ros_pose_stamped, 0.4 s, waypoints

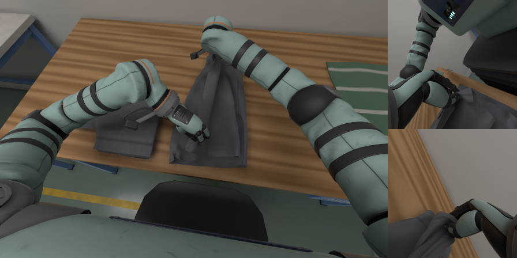R 685 3 879, 25 -22 -94, 96 18 21, 0, tips 16 36 103, 20 49 105, 4 48 105. L 301 33 910, -7 -23 -97, 30 92 -24, 0, tips 15 -38 103, 19 -49 106, 3 -44 104. Base. Head 8 55. Camera 152 11 1302, 41 8 -91, 14 -99 -2
right_pose: {position: {x: 0.6846, y: 0.0032, z: 0.8793}, orientation: {x: 0.640, y: 0.750, z: -0.006, w: 0.169}}
right_gripper: {position: 0.0000}
right_thumb: {thumb_x: 0.0157, thumb_y: 0.0364, thumb_z: 0.1026}
right_index: {index_x: 0.0198, index_y: 0.0490, index_z: 0.1051}
right_middle: {middle_x: 0.0042, middle_y: 0.0477, middle_z: 0.1048}
left_pose: {position: {x: 0.3013, y: 0.0327, z: 0.9099}, orientation: {x: -0.154, y: -0.981, z: 0.118, w: 0.017}}
left_gripper: {position: 0.0000}
left_thumb: {thumb_x: 0.0145, thumb_y: -0.0375, thumb_z: 0.1025}
left_index: {index_x: 0.0191, index_y: -0.0486, index_z: 0.1061}
left_middle: {middle_x: 0.0032, middle_y: -0.0441, middle_z: 0.1038}
base: {forward: 0.0000, left: 0.0000, turn_left: 0.000}
head: {pan: 0.140, tilt: 0.962}

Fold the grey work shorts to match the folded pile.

right_pose: {position: {x: 0.6839, y: 0.0142, z: 0.8667}, orientation: {x: 0.635, y: 0.751, z: -0.005, w: 0.182}}
right_thumb: {thumb_x: 0.0165, thumb_y: 0.0614, thumb_z: 0.0884}
right_index: {index_x: 0.0161, index_y: 0.0293, index_z: 0.0952}
right_middle: {middle_x: 0.0043, middle_y: 0.0389, middle_z: 0.1004}
left_pose: {position: {x: 0.3002, y: 0.0622, z: 0.8830}, orientation: {x: -0.152, y: -0.978, z: 0.144, w: 0.023}}
left_thumb: {thumb_x: 0.0166, thumb_y: -0.0623, thumb_z: 0.0884}
left_index: {index_x: 0.0157, index_y: -0.0259, index_z: 0.0948}
left_middle: {middle_x: 0.0041, middle_y: -0.0371, middle_z: 0.0997}
base: {forward: 0.0000, left: 0.0002, turn_left: 0.000}
